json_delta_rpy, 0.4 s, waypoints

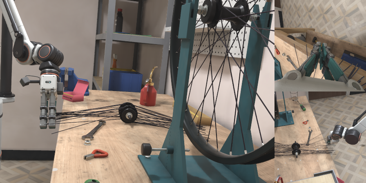R 563 -26 -4, 40 -34 -85, -57 63 -52, 5. Camera 1303 -672 275, -52 84 -15, 84 54 10

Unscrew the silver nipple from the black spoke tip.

{"arm": {"position": {"x": 1.2, "y": 0.9, "z": 0.6}, "rotation": {"roll": -2.8, "pitch": -3.5, "yaw": -0.9}, "grip": 0.17}}
